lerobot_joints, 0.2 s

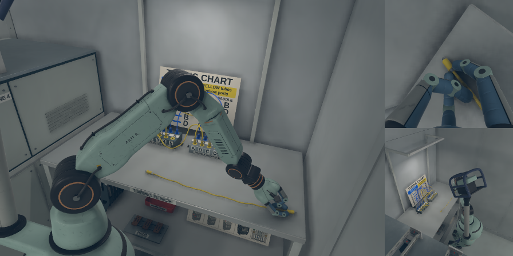R joints 53 42 104 -125 24 -25, 286 -594 19, 7 -77 -64, -6 64 -77, 23, tips 0 28 103, 13 7 147, -14 8 147. Torso joints 253. Base. Camera -447 -423 712, 84 22 -49, 28 -96 4
{"j1.pos": 52.8, "j2.pos": 41.8, "j3.pos": 103.6, "j4.pos": -125.1, "j5.pos": 23.9, "j6.pos": -24.9, "grip.pos": 16, "thumb_x.pos": 0.0, "thumb_y.pos": 28.0, "thumb_z.pos": 102.8, "index_x.pos": 13.2, "index_y.pos": 7.4, "index_z.pos": 147.5, "middle_x.pos": -13.8, "middle_y.pos": 7.8, "middle_z.pos": 147.0, "t1.pos": 252.5, "forward.pos": 0.0, "left.pos": 0.0, "turn_left.pos": 0.0}

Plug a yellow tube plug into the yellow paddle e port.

{"j1.pos": 52.8, "j2.pos": 41.9, "j3.pos": 103.6, "j4.pos": -125.2, "j5.pos": 23.9, "j6.pos": -24.8, "grip.pos": 1, "thumb_x.pos": 0.0, "thumb_y.pos": 28.0, "thumb_z.pos": 102.7, "index_x.pos": 0.1, "index_y.pos": 0.2, "index_z.pos": 137.5, "middle_x.pos": -1.7, "middle_y.pos": 1.5, "middle_z.pos": 139.3, "t1.pos": 252.5, "forward.pos": -0.1, "left.pos": 0.1, "turn_left.pos": 0.0}
